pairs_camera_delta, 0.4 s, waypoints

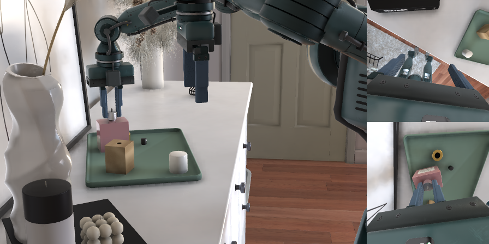R -179 -24 1527, 1 96 29, 95 -10 30, 23. L 21 -61 1089, 2 96 28, -16 -28 95, 110. Base. Camera 1467, -2 -96 -28

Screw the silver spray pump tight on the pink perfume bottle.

R: position x=+0 y=+3 z=+1 rotation rx=+0.2 ry=+9.3 rz=+2.7 grip=-23 | L: position x=+0 y=+0 z=+0 | base forward=+0 left=+0 turn_left=+0.0
